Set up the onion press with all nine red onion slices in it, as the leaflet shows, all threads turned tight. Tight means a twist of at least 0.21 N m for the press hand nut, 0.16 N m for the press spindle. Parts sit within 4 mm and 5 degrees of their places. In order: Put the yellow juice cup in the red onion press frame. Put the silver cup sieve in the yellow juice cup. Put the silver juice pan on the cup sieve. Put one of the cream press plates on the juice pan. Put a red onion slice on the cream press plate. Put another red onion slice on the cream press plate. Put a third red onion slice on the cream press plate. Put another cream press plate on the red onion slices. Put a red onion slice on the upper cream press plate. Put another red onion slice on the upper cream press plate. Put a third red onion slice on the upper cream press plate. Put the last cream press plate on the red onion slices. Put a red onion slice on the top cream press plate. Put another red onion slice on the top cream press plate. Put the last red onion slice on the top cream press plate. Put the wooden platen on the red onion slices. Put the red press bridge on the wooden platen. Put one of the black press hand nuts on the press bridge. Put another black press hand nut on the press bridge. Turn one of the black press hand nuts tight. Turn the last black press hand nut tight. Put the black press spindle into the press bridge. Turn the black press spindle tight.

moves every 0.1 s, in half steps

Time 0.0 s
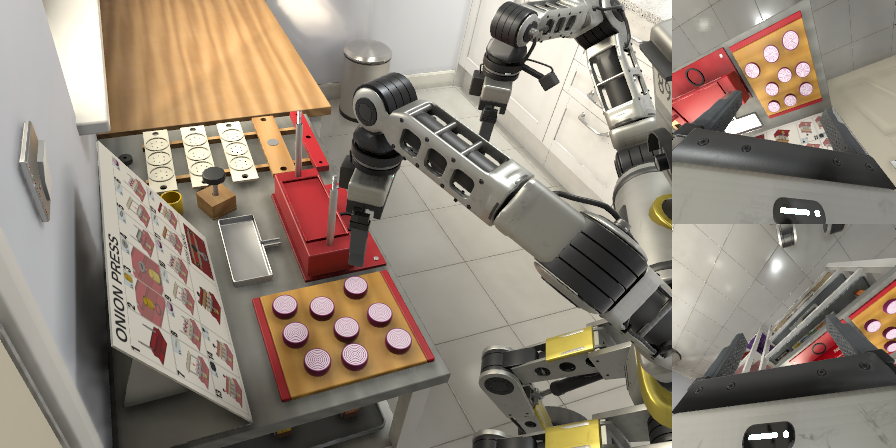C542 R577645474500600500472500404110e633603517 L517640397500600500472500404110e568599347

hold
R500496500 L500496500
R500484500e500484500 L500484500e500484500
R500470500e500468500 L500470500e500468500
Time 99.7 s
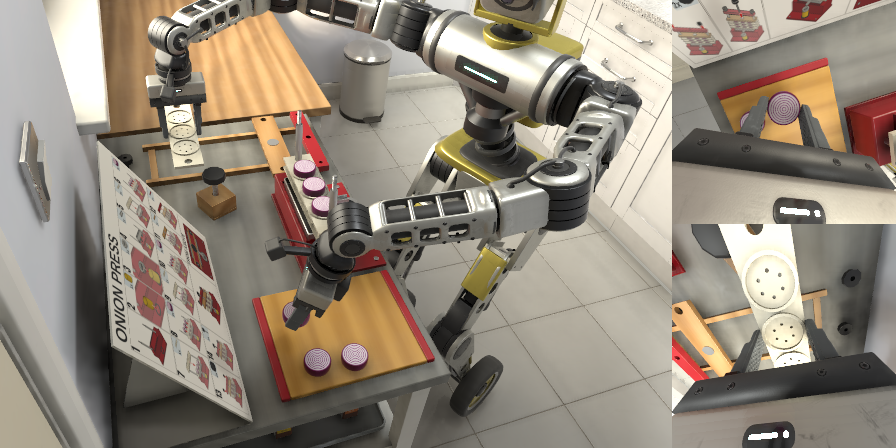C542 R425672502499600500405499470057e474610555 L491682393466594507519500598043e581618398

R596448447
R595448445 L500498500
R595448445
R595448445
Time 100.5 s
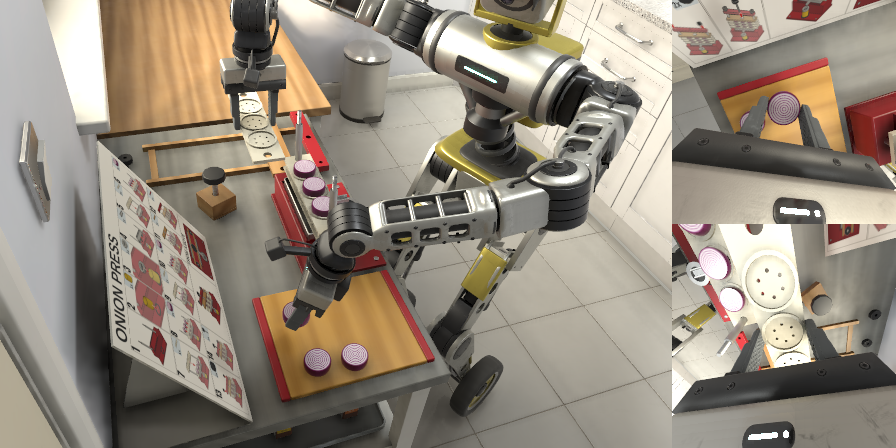C542 R470647478499600500405499468057e476598551 L491682393466594507519500598043e581618398

R594448447500498498500
R594450447
R594454447e517458442
R594462447e521458439
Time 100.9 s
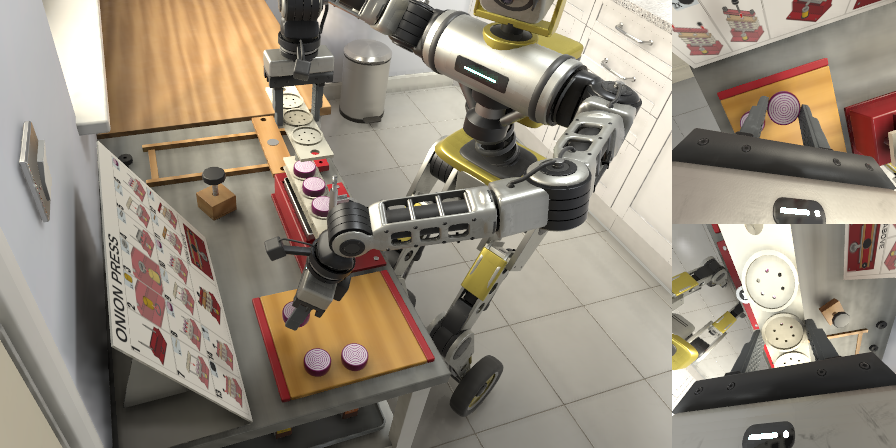C542 R491637466499600500405499468057e479589538 L491682393466594507519500598043e581618398

R568492462
R530530484
R506550497
R500552500
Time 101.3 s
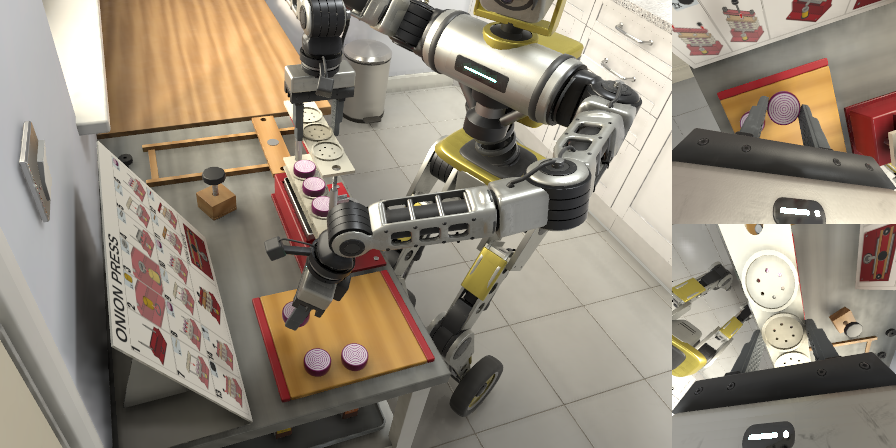C542 R497643462500600500405500468057e479589532 L491682393466594507519500598043e581617398

R500546500
R500542500
R500528500
hold
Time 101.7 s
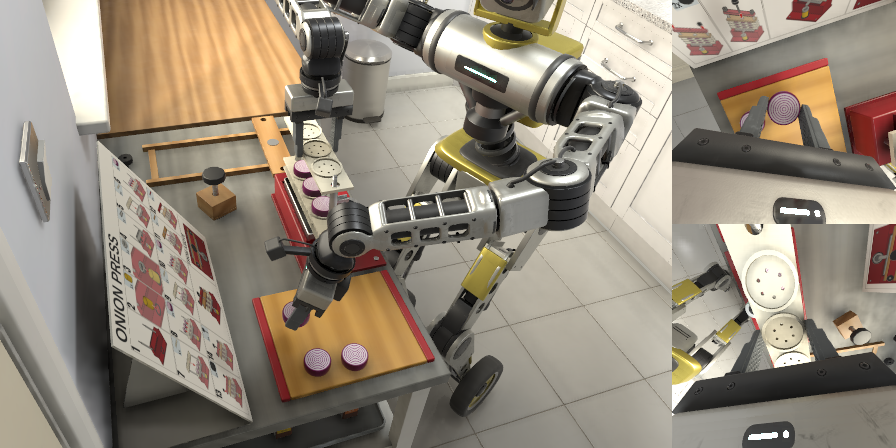C542 R497650462500600500405500468057e478592531 L491682393466594507519500598043e581617398

hold
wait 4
R498502500
R498504500
R500508500
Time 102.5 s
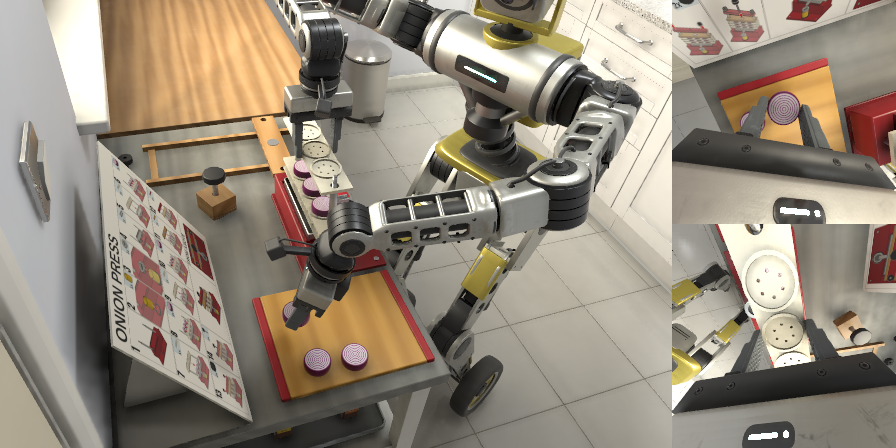C542 R497651462500600500405500468057e478593532 L491682393466594507519500598043e581617398

R500512500
R500514500
R500512500
hold
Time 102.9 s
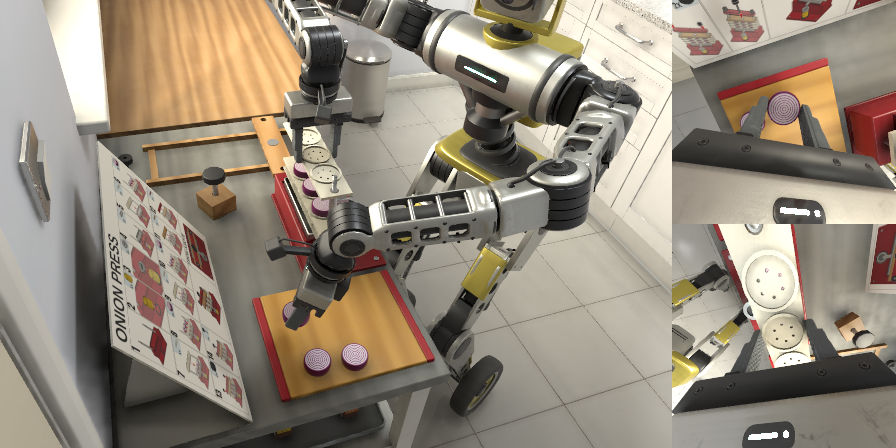C542 R497654462500600500405500468057e477594531 L491682393466594507519500598043e581617398

hold
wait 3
R500520500
R500542500e497512494
R500554500e495516495
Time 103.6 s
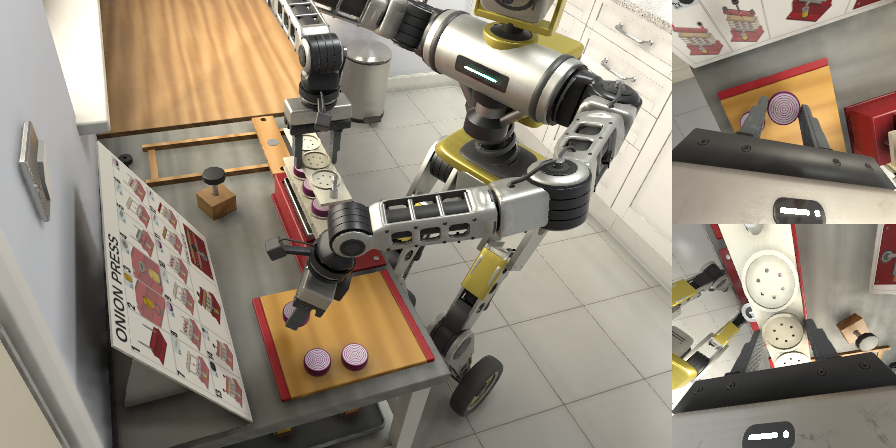C542 R497657462500600500405500468057e477595531 L492682393466594507519500598043e581618398

R500554500e495520493
R500548500
R500536500
R500518500
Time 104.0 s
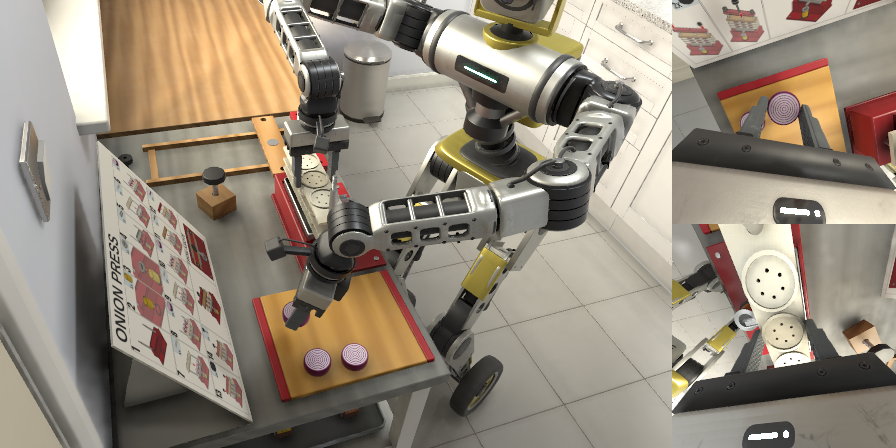C542 R497669462500600500405500468057e476600529 L491682393466594507519500598043e581618398

R500504500
hold
hold
hold
R500502500500500500515
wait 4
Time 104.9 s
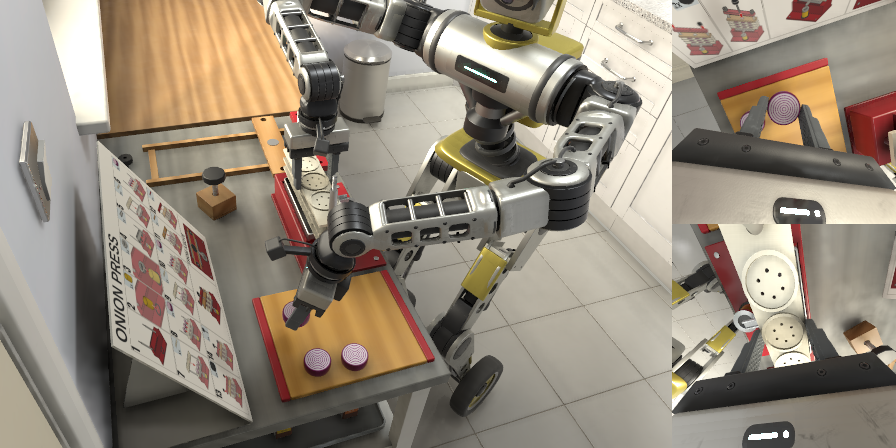C542 R497670462500600500405500468062e476600529 L492682393466594507519500598043e581618398

hold
R500500500
hold
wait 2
R498468502 L492486524500504500500
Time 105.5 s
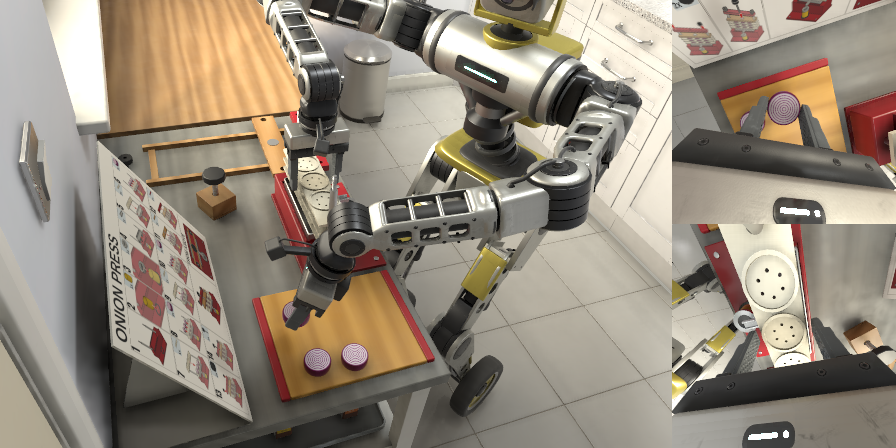C542 R497669462500600500405500468072e476600529 L491682393466594507519500598043e581618398

R496442513 L486468552500506500500
R481452550495500497500 L480452575500508500500e481462516
R467480590491500496500 L476446588500510500500
R460498610489500496500 L476444596500512500500
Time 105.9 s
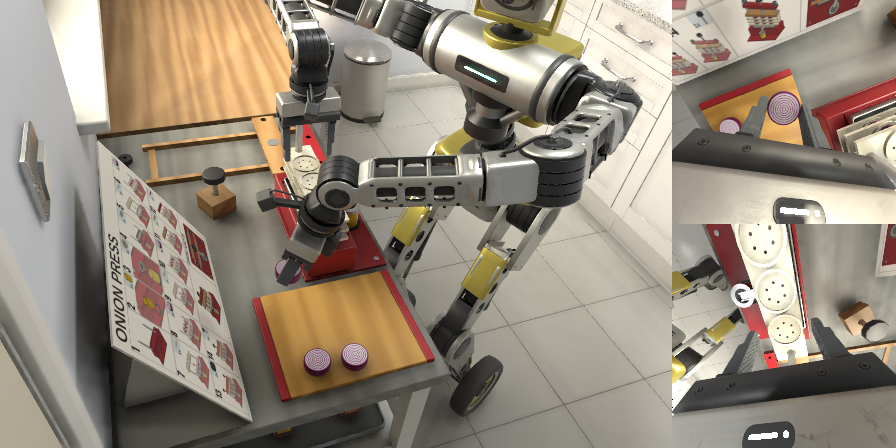C542 R492661476502600495405500468072e475599545 L487672411467594509526500596043e577611401

R460506610489500498500 L478444598500512500500
R460514608491502498500 L485448599500512500500
R460522608491502496500 L487452602500512500500
R462528607491500496500 L494460607500512500500
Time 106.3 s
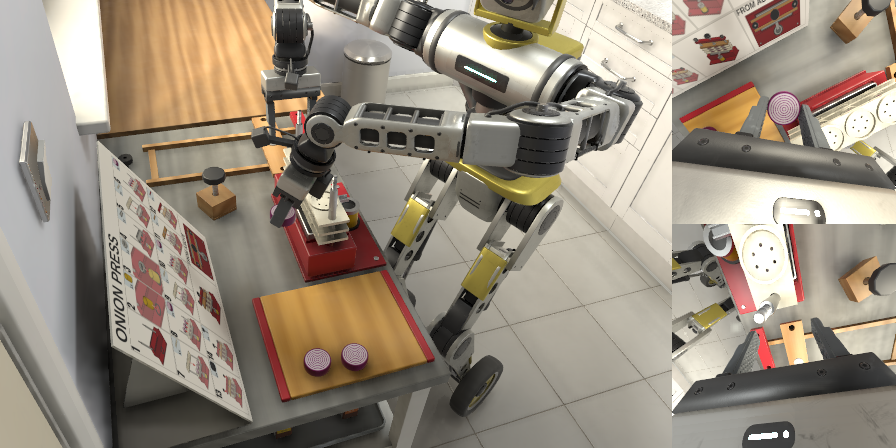C542 R483664500504599487405500468072e481610576 L483660433468594512535500594043e571603407

R461536605491500498500 L503468609500514500500
R461542601491502498500 L511476608502514500500
R463546601493502497500e582560578 L517484609502514500500
R464550597493500497500 L523494610500514500500
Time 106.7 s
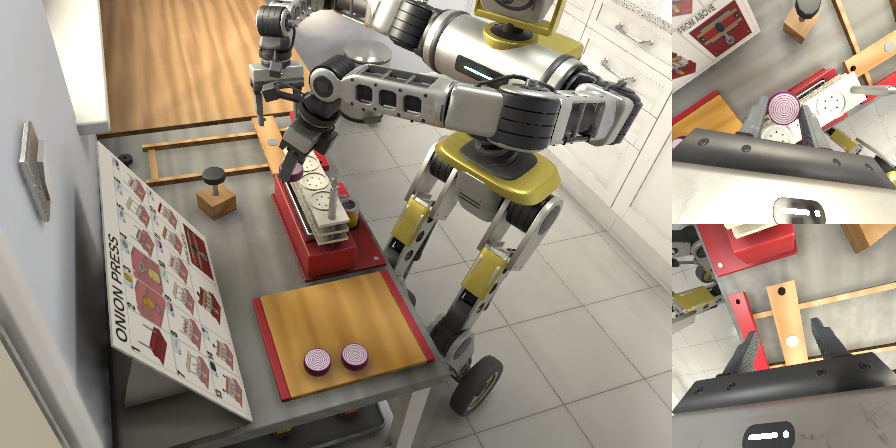C542 R475674523506598480405500469072e499624598 L486656458469594515545500589043e567598414

R466552588491500498500 L527502607500512500500
R475544572493500497500 L527518595500510500500
R483530548 L520534573500510500500e481498528
R490514522500500500500 L510544541
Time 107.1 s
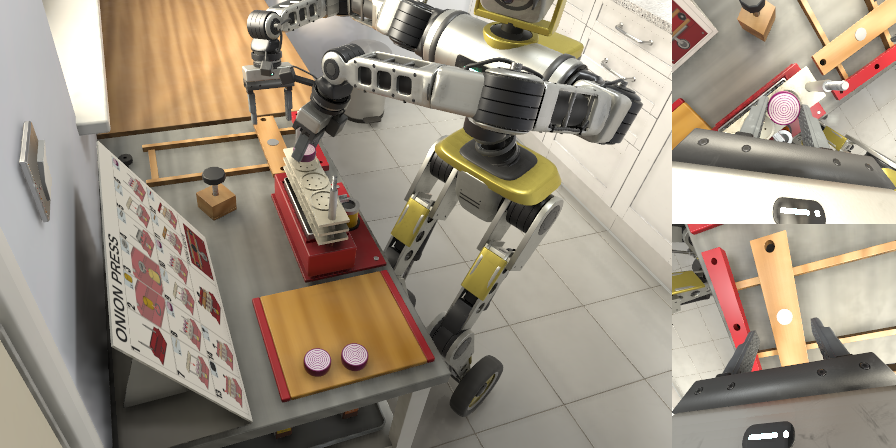C542 R470682536508597476405500469072e511631605 L491660475471594517551501586043e563596421

R497504507 L503544514
L502526500
L502508498
hold
hold
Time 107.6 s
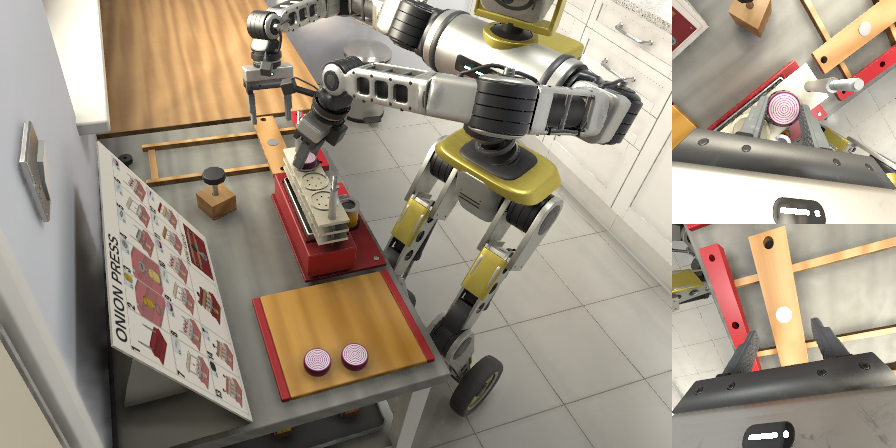C542 R470682537508597476405500469072e511631606 L492666477471594517552500586043e562598422

hold
L500500500500500500515
hold
hold
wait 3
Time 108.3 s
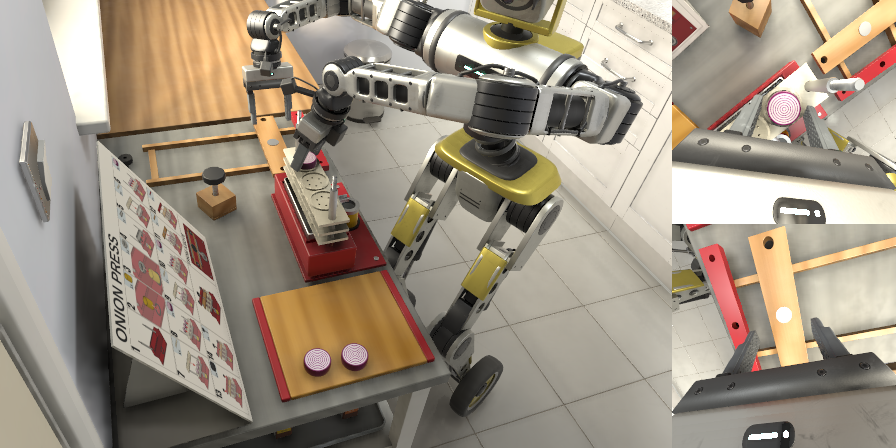C542 R470682537508597476405500469072e511631606 L492666477471594517552500586058e562598422

R501520494 L500468500
R504542487 L498440490
R504550487e491500496 L492448449500500498500
R504548487 L486470407499500496500
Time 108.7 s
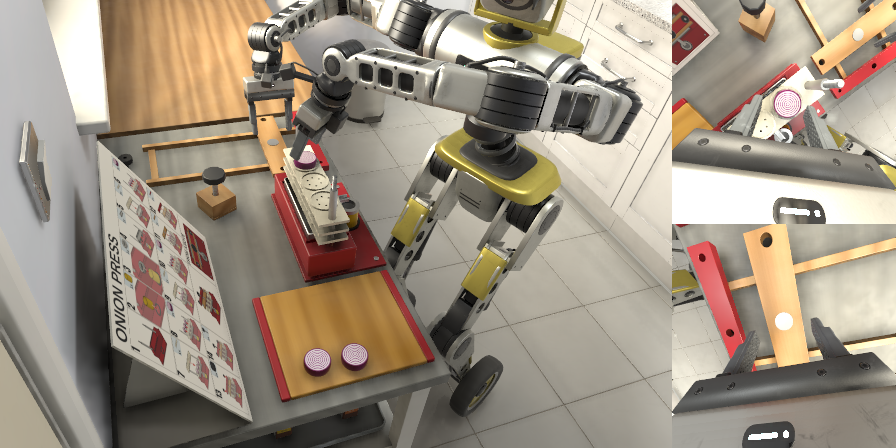C542 R470690535508597476405500469072e510630605 L491657472471594517552500586058e564595420

R504542487 L482486387499500496500
R504534491 L483494383497500496500
R501520496 L492502383497500494500
L500510384497500494500
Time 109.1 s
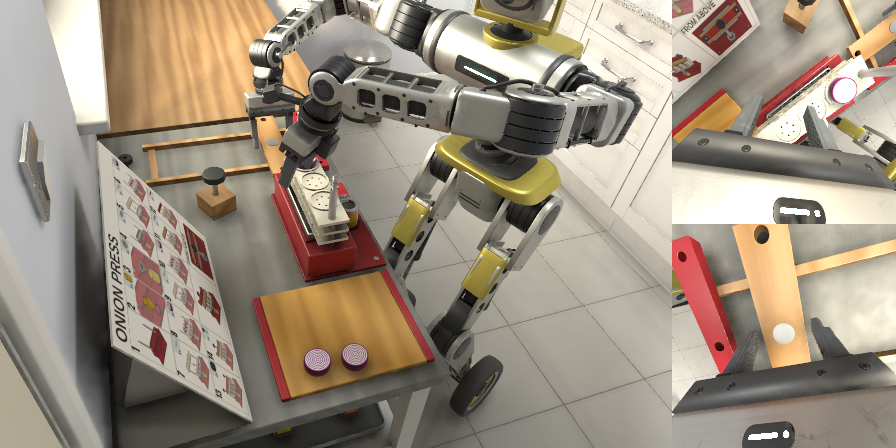C542 R471697533508597476405500469072e507629604 L488655447474595516552499585058e569599411

L512518386495500497500
L525526389495500497500
L536534393497500494500
L543540398497500494500
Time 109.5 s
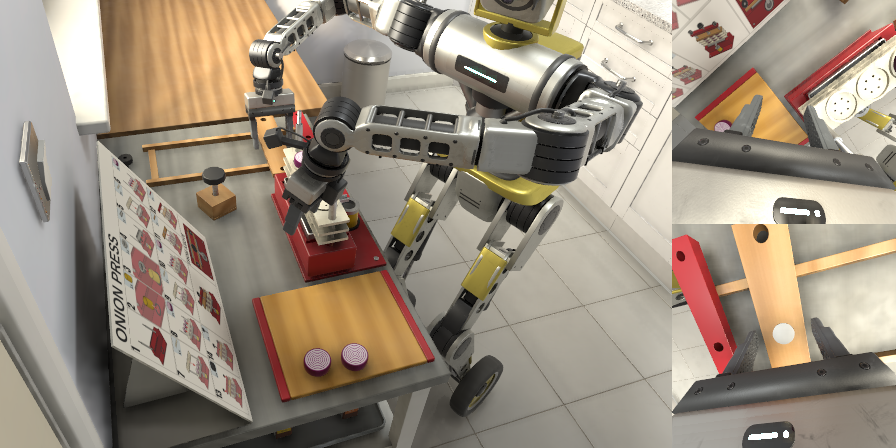C542 R471697533508597476405500469072e507629604 L493660422478596514552500585058e576604403

L553544404497500496500e549518460
L560546409497500496500e552518461
L560548411497498496500e552520465
L561550413497498496500e549522470
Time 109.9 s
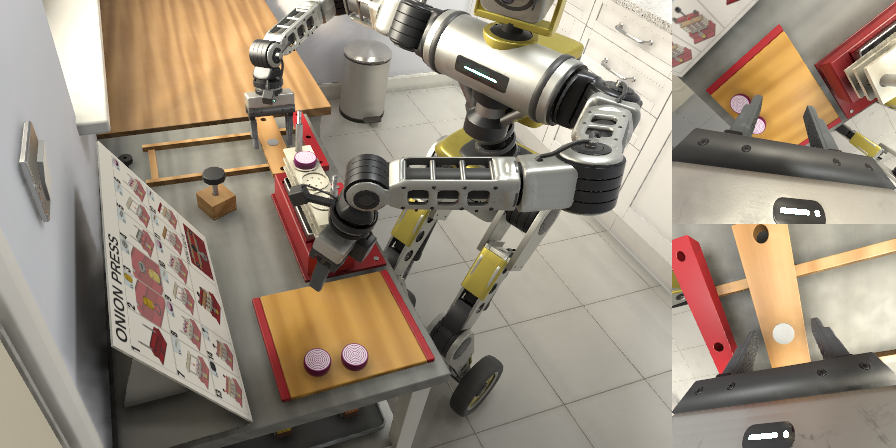C542 R471697533508597476405500469072e507629604 L505671401480597512552500586058e588609394

L561548415497500494500
L558546420
L545536436497500496500
L532524457
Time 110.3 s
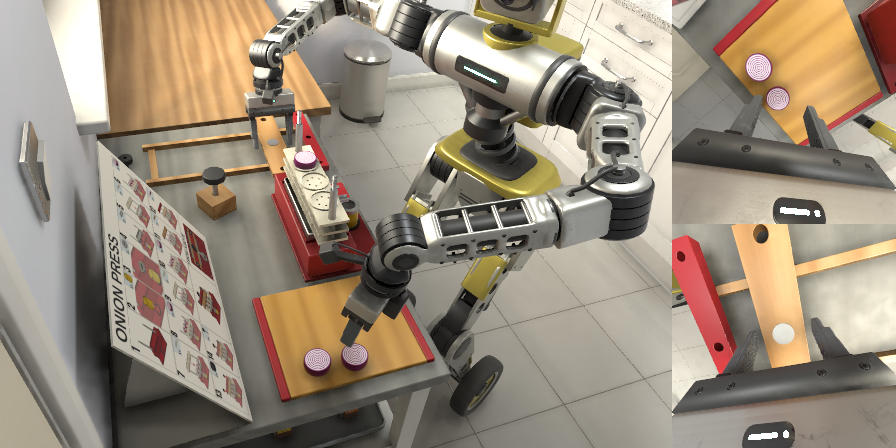C542 R471697533508597476405500469072e507629604 L518680384483598510552500586058e597614389

L516512479
hold
hold
hold
hold
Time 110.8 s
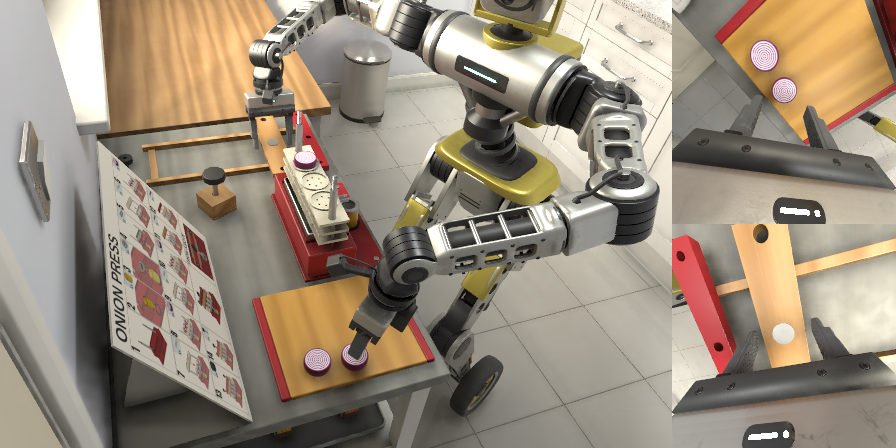C542 R471697533508597476405500469072e507629604 L520682381483598510552500586058e598615389

R500500500500500500478 L496520503
L491542506
L489552506
L491550506
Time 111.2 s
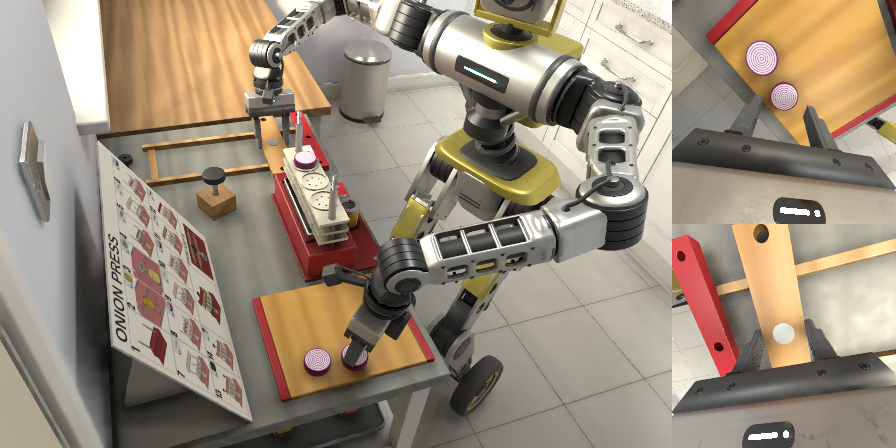C542 R471697533508597476405500469055e507629604 L518689382484598510552500586058e596618390

L493544505
L494536503
L496520501
hold
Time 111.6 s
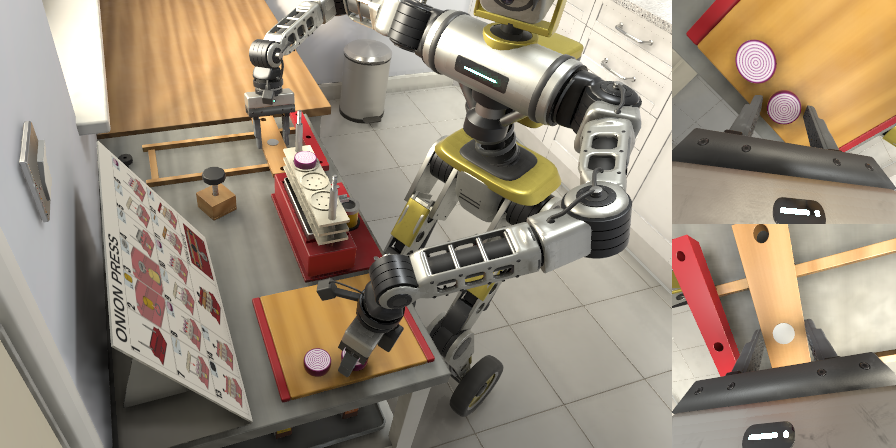C542 R471697533508597476405500469055e507629604 L517697383484598510552500586058e594623390

hold
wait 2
L498500500500500500483
hold
hold
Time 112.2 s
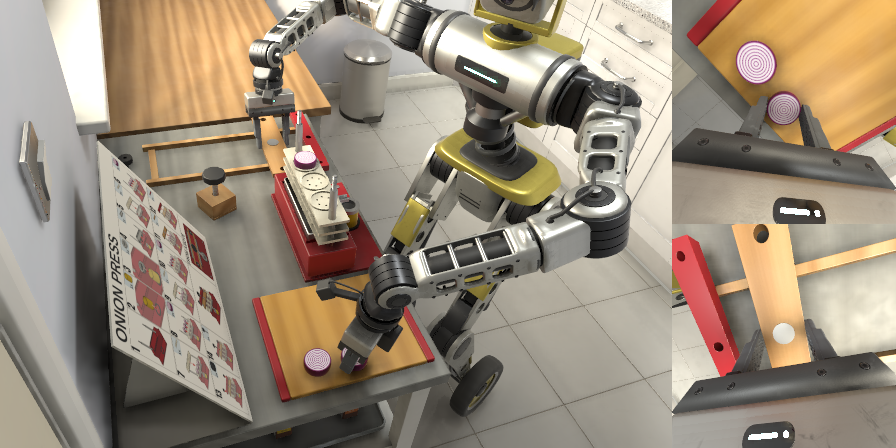C542 R471697533508597476405500469055e507629604 L517697383483598510552500586045e594623391

hold
hold
hold
R500470500 L500470502
R500438500 L495440507
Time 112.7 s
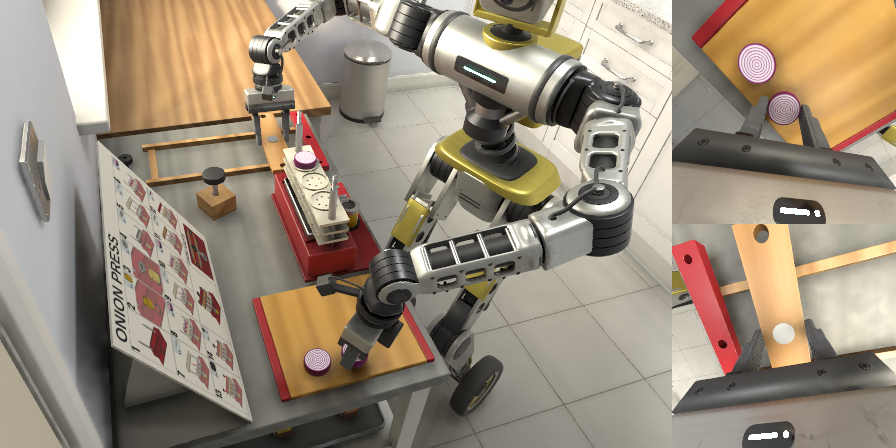C542 R471693533508597476405500469055e508629604 L516693383483598510552500586043e594621390

R502432500 L476426531
R500444500 L454428556e465460517
R500468500 L442430568e452458526
L441434573
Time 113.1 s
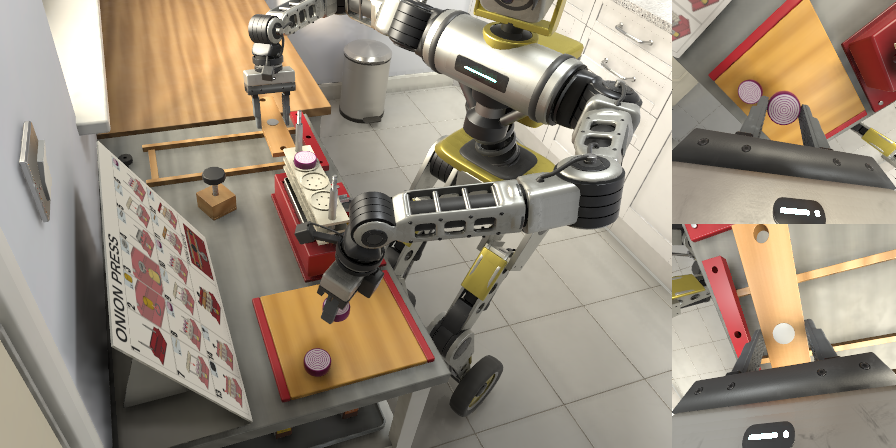C542 R471683533508597476405500469055e509629605 L506677395484598510552500586043e588613393

L443438574
L444440578
L451444583
L459448592
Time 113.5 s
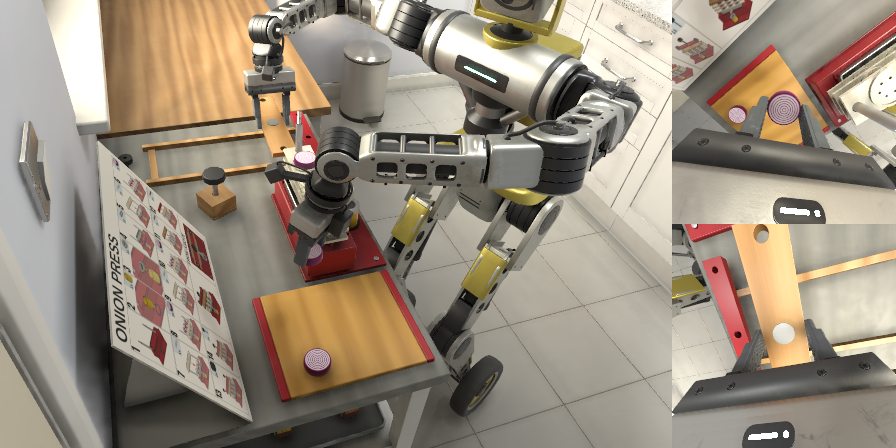C542 R471683533508597476405500469055e509629605 L495664413484598510552500586043e577606402

L470458597
L481464603
L496474607
L509484610e485470527
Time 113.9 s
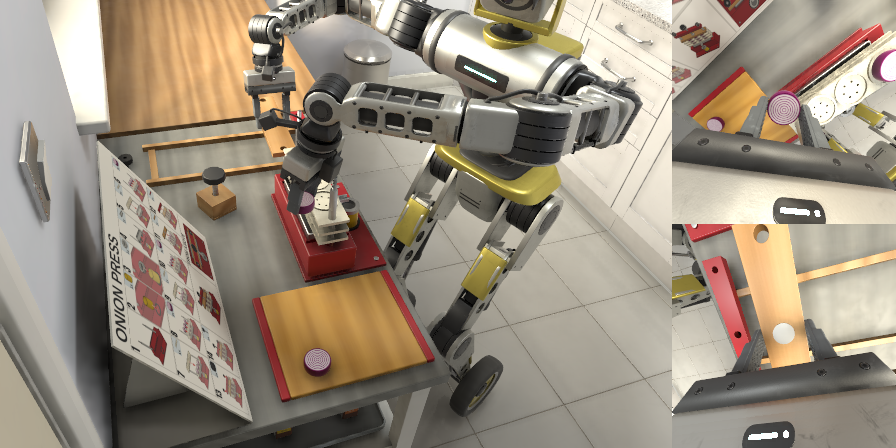C542 R471683533508597476405500469055e509629604 L492657437484598510552500586043e570600409

L515492611e485472529
L519502608502500500500e483480530
L519518596
L517532576
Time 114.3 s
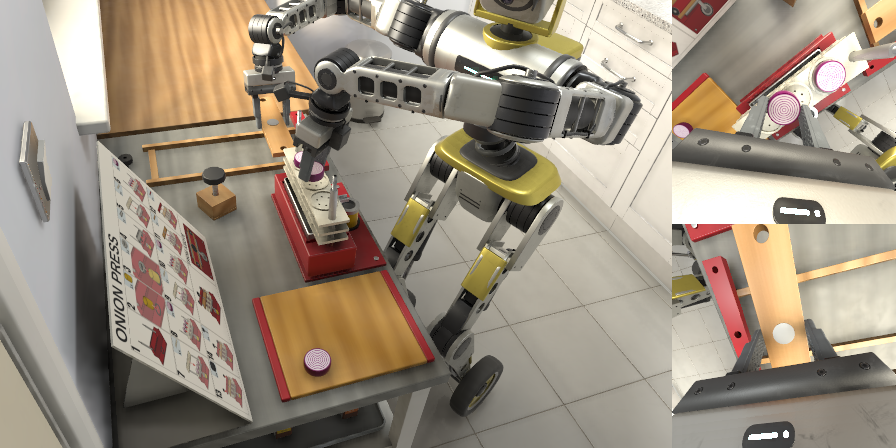C542 R471683533508597476405500469055e509630604 L496659459484598510552500586043e567596416

L510544541
L502544512
L500526500
hold
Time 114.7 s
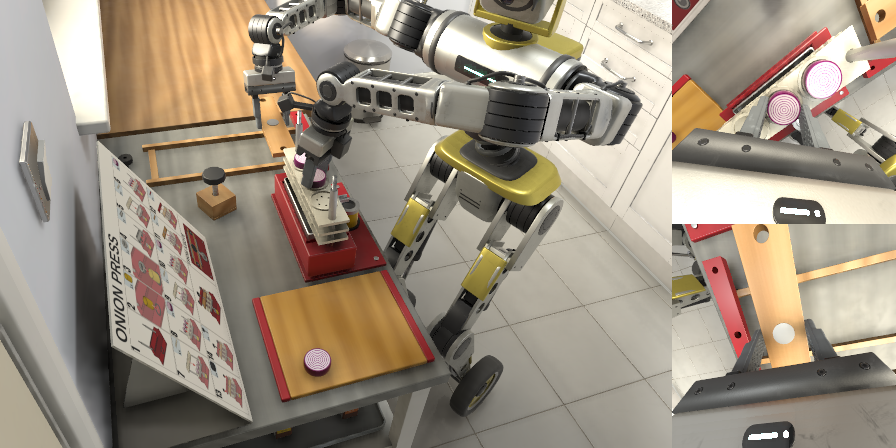C542 R471683533508597476405500469055e509630604 L497666463484598510552500586043e565599417

hold
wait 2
L500500500500500500515
hold
hold
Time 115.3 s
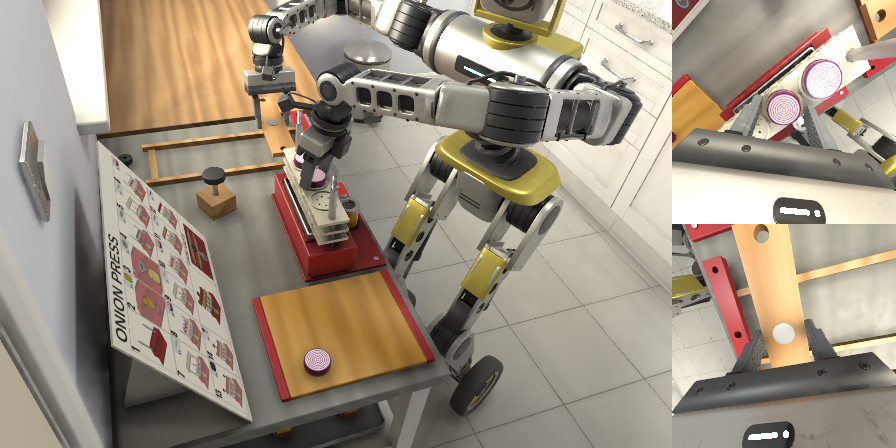C542 R471683533508597476405500469055e509630605 L497666463484598510552500586058e565599417

hold
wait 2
L499468496
L497440486500494500500
L493454444500476500500
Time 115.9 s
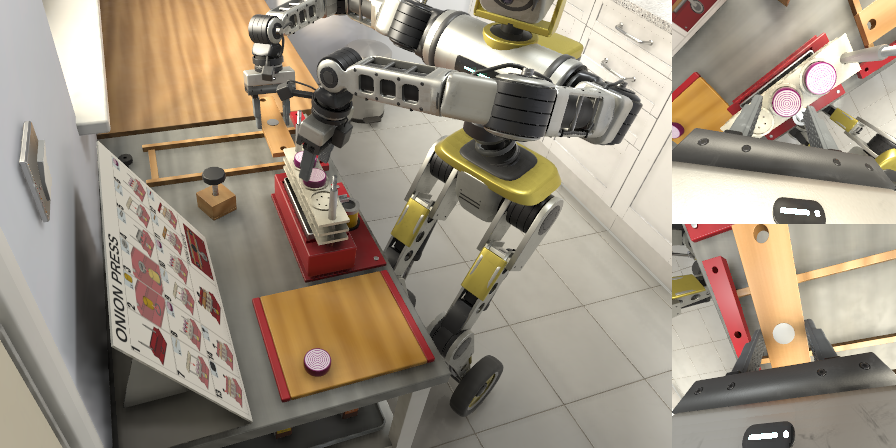C542 R471683533508597476405500469055e509630605 L497660461484598510550500587058e566596417

L489486400500458500500
L487506378500450500500
L486512376500448500500
L488518376500448500500
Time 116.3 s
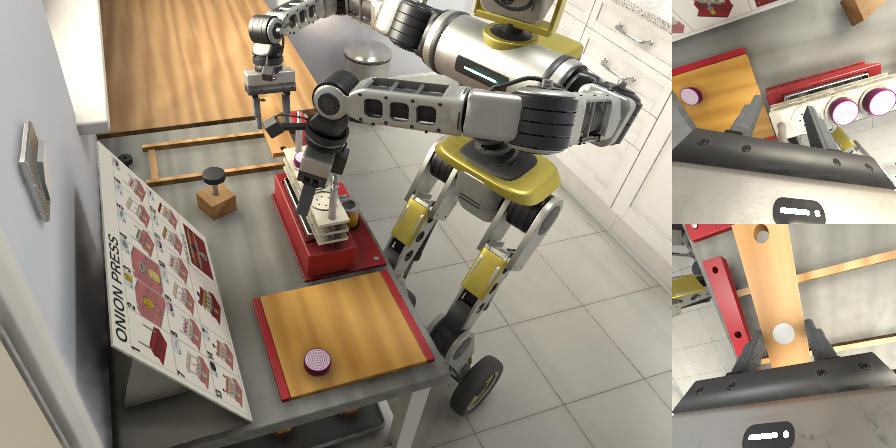C542 R471683533508597476405500469055e509630604 L493659433481598503511499599058e572596410

L494524377500448500500
L501530380500448500500
L510536382498448500500
L518544384498450500500
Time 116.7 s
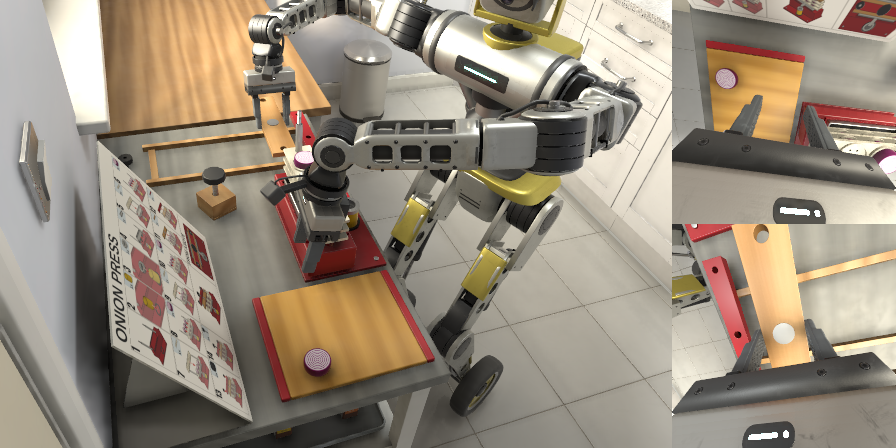C542 R471683533508597476405500469055e509630605 L494667406481598495472500596058e575601405

L525550389500452500500e516522479
L533556398500456500500
L536556412498460500500
L532546433498470500500
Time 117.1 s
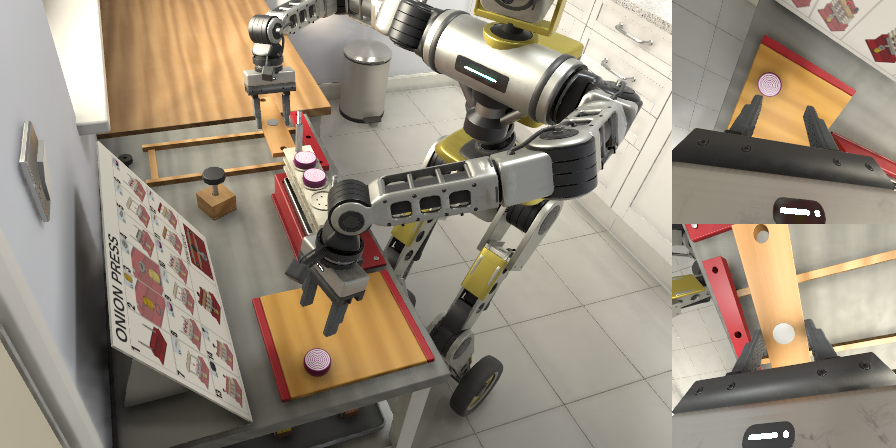C542 R471683533508597476405500469055e509629605 L501677387484598490445499583058e579607400

L524532457500480500500
L512516479
hold
hold
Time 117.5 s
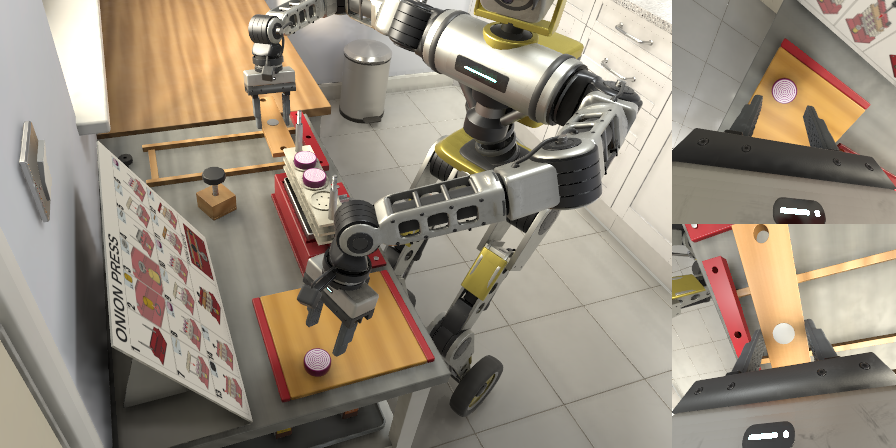C542 R471683533508597476405500469055e509629605 L504682381485598489437499578058e581609398

L500498500
hold
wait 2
L496522499
L493542495
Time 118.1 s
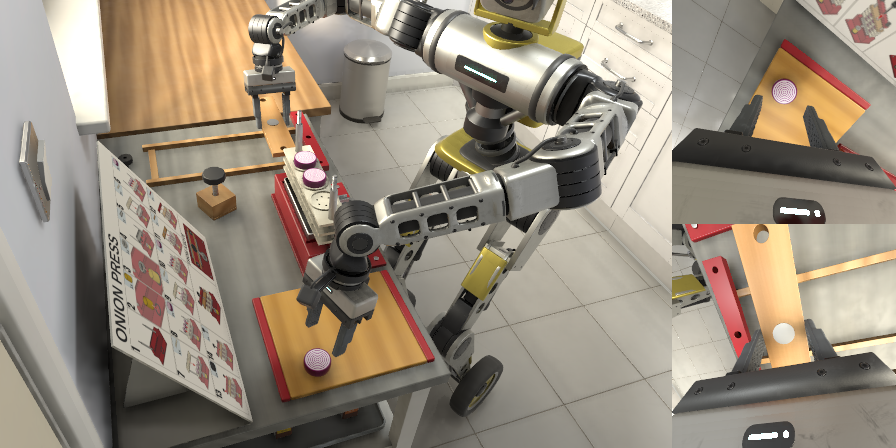C542 R471683533508597476405500469055e509629605 L504683381485598489437499578058e580610398

L493552493
L493550493
L493546495498500500500
L495536497
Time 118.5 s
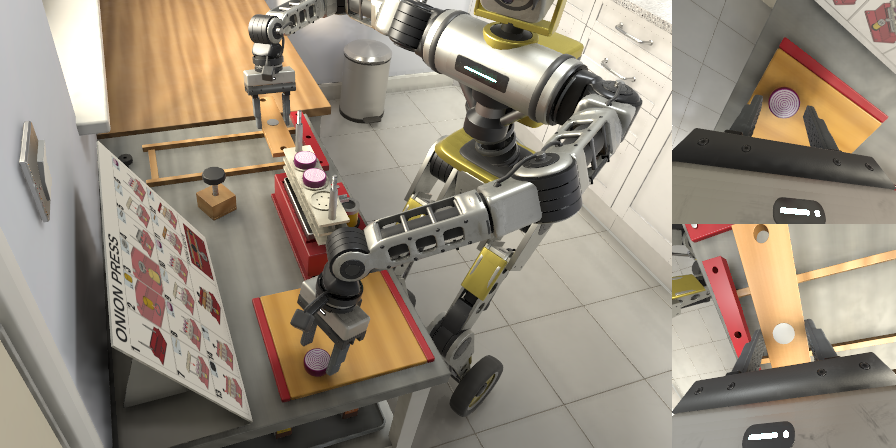C542 R471683533508597476405500469055e509629605 L502695379485598488437500578058e577617400

L497520496
hold
hold
hold
hold
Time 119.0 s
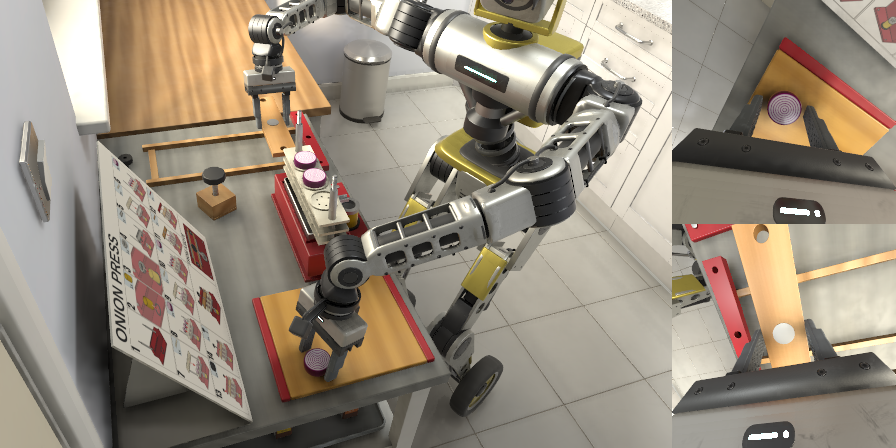C542 R471683533508597476405500469055e509629605 L501697379485598488437500578058e576619401

L500500500500498500483
hold
hold
hold
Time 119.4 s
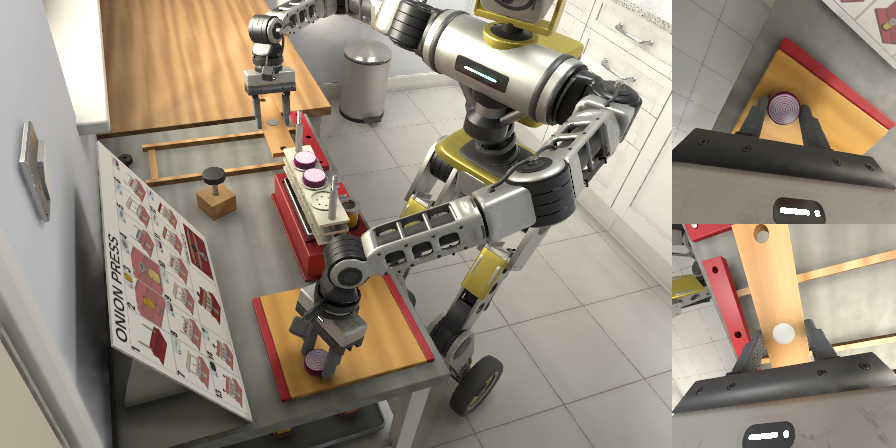C542 R471683533508597476405500469055e509629605 L501697379485598488437500577044e576619401

hold
hold
L500468500
L500432502
L500404508
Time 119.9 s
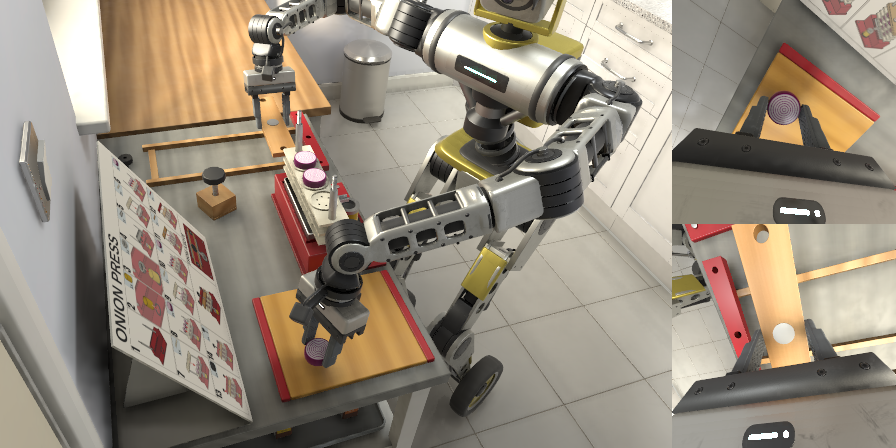C542 R471683533508597476405500469055e509629605 L501687380485598488437500578044e578615400

L500394518500498500500
L500396541502494500500
L501408567502490500500e507428515
L500420586500488498500e502432522
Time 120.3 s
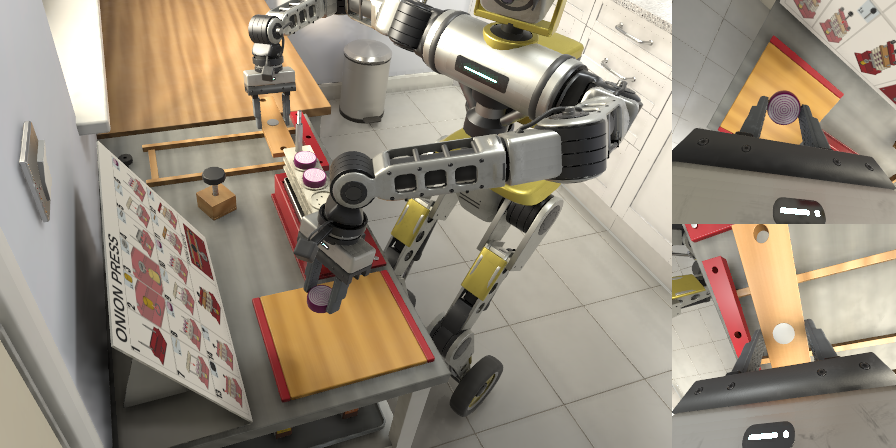C542 R471683533508597476405500469055e509629605 L502665391485598487433500574044e580600401

L500428594500486498500
L500434596500486500500
L501436598502486500500
L501434600502486500500
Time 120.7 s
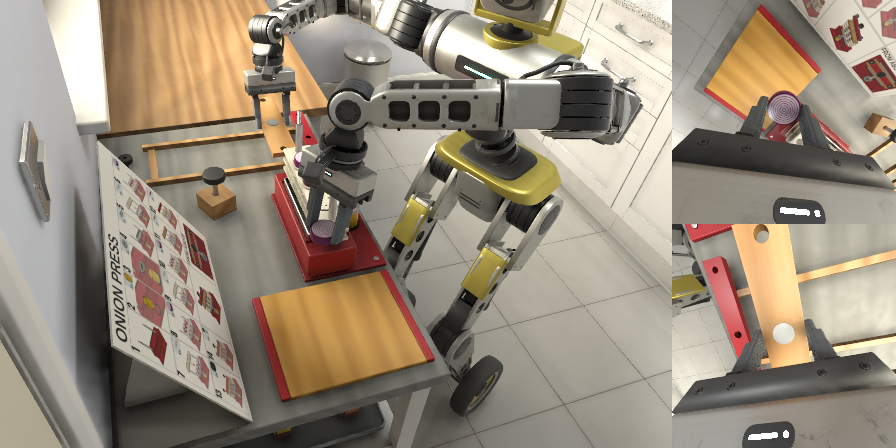C542 R471683533508597476405500469055e509629604 L502650412487598486425500566044e580588407

L501434598500486500500
L501436598500486500500
L499442600502486500500
L500460604502484500500
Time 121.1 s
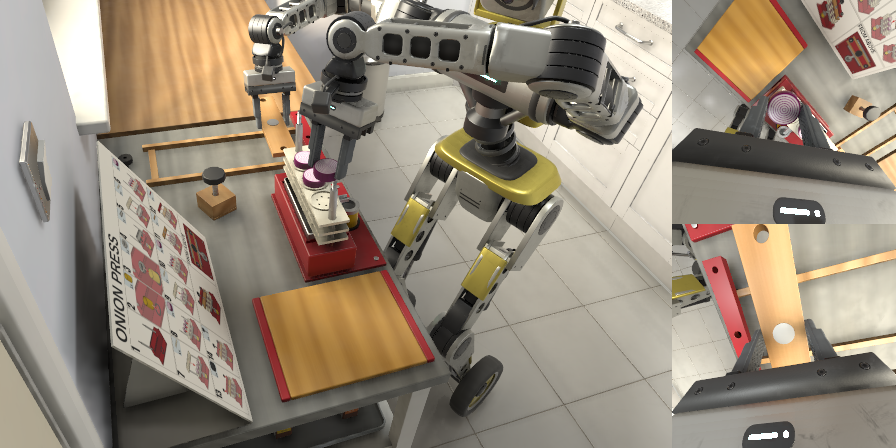C542 R471683533508597476405500469055e509629604 L502637435489598485418499557044e576579417

L499490602500484500500
L500544571500490500500e474500536
L499592535e476522511
L500612510502498500500
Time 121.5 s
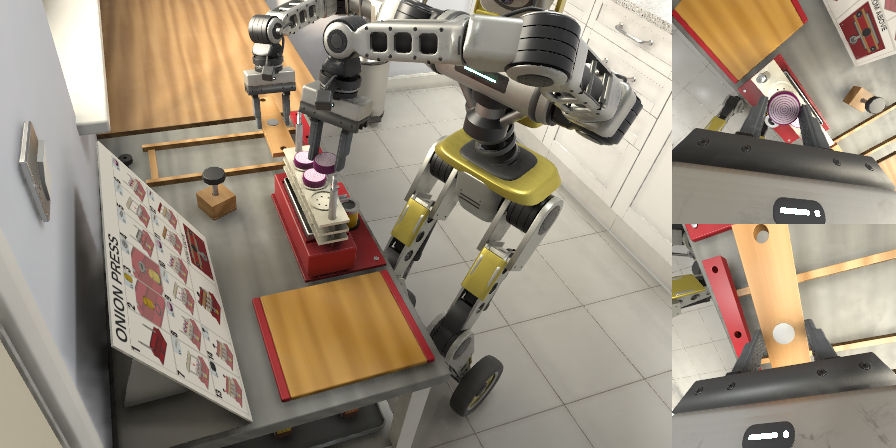C542 R471683533508597476405500469055e509630605 L502646448490598483414500552044e571579425

L500606502
L502582500
L502558500
L500530500
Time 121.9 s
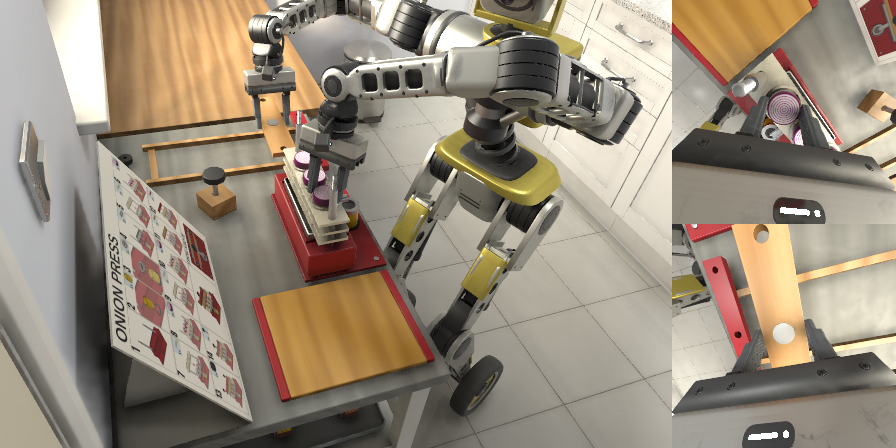C542 R471683533508597476405500469055e509630605 L502666448490598484414500551044e567586424

hold
hold
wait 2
L500500500500500500514
hold
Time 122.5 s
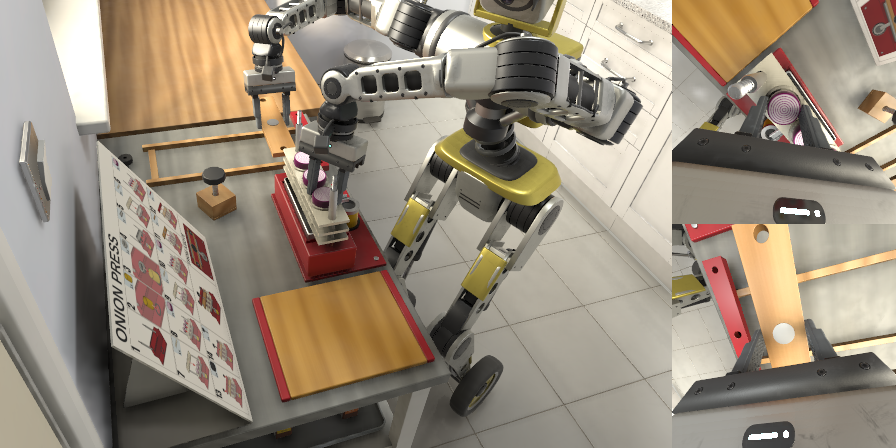C542 R471683533508597476405500469055e509630605 L502666448490598484414500551057e566586424

hold
hold
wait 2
R496468491 L500468500
R492436479 L500434500
